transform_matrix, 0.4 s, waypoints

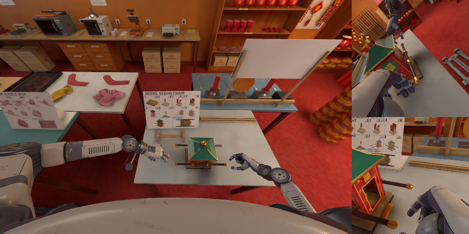R 346 -334 900, 3 61 -79, 100 -2 2, 19, tips 15 23 125, 15 70 126, 6 44 74, -10 41 66, -21 39 59. L 360 95 924, 0 -14 -99, 1 99 -14, 52, tips 15 -13 124, 24 -80 125, 6 -80 125, -10 -40 66, -21 -39 59. Base. Head 0 51. Camera 126 0 1612, 63 0 -78, 0 -100 0
right matrix: 0.010 1.000 0.027 0.346 0.794 -0.025 0.607 -0.334 0.607 0.015 -0.794 0.900; gripper: 0.019; thumb: 0.015 0.023 0.125; index: 0.015 0.070 0.126; middle: 0.006 0.044 0.074; ring: -0.010 0.041 0.066; little: -0.021 0.039 0.059
left matrix: -1.000 0.011 -0.001 0.360 0.011 0.991 -0.136 0.095 0.000 -0.136 -0.991 0.924; gripper: 0.052; thumb: 0.015 -0.013 0.124; index: 0.024 -0.080 0.125; middle: 0.006 -0.080 0.125; ring: -0.010 -0.040 0.066; little: -0.021 -0.039 0.059
base: 0.000 0.000 0.000
head: 0.001 0.895

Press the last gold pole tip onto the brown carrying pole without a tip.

right matrix: 0.010 1.000 0.027 0.346 0.794 -0.024 0.608 -0.382 0.608 0.016 -0.794 0.972; gripper: 0.018; thumb: 0.016 0.024 0.125; middle: 0.006 0.043 0.074
left matrix: -1.000 0.012 -0.005 0.359 0.013 0.991 -0.136 0.129 0.003 -0.136 -0.991 0.975; thumb: 0.015 -0.014 0.124
